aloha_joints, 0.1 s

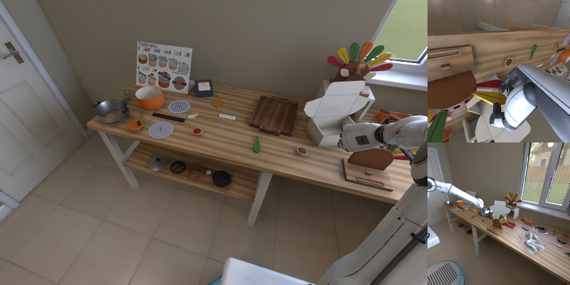R joints 27 29 94 46 40 151, 775 -253 1004, 85 -32 -41, -3 75 -66, 20, tips 23 38 155, 24 93 158, 9 64 89, -14 61 79, -31 60 72. Torso joints 532. Base. Camera 19 178 1599, 66 19 -72, 28 -96 0
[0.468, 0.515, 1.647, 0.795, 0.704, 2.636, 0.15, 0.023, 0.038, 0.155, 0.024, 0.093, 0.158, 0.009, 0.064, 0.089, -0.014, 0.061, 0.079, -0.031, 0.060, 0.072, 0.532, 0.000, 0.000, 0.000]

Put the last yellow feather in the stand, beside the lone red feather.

[0.475, 0.523, 1.660, 0.857, 0.681, 2.583, 0.03, 0.025, 0.052, 0.150, 0.026, 0.079, 0.151, 0.009, 0.064, 0.088, -0.015, 0.061, 0.079, -0.031, 0.059, 0.072, 0.532, 0.000, 0.000, 0.000]
